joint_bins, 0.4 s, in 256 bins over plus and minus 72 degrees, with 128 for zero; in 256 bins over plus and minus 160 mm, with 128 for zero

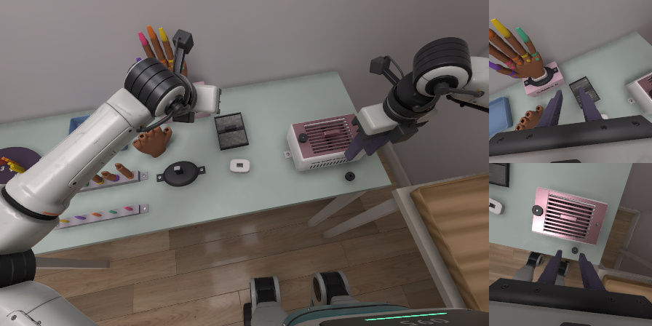R joints 95 29 -83 98 -84 98 59, 453 -102 136, 0 0 -100, 19 -98 0, 42. L joints 102 58 -92 103 -102 69 37, 591 267 182, 55 -11 -83, -19 -98 0, 40. Torso joints 296. Camera 214 187 642, 42 -2 -91, -7 -100 -2

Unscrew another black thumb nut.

130 107 125 101 127 126 200 83 128 128 128 128 128 128 128 79 128
